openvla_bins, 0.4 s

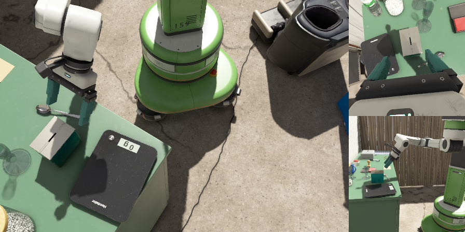R -266 -17 842, -32 79 53, -84 -49 23, 94. Camera 917, 0 -41 -91

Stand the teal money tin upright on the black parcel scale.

104 137 142 126 125 129 255
